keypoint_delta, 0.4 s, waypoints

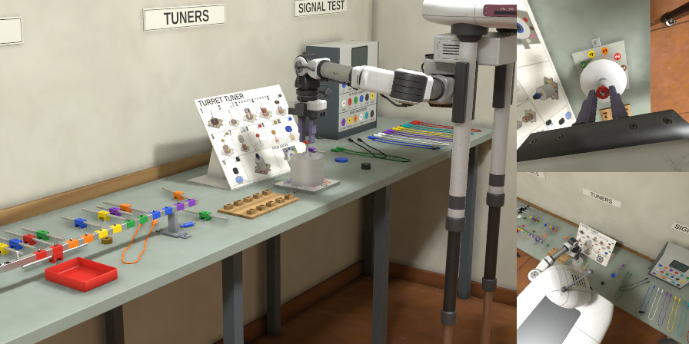R 144 508 2431, 0 100 0, 80 0 -60, 23. Base. Camera 659, 0 24 97, 100 1 0

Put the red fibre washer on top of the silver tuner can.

R499524500506500497498500503 B500499500
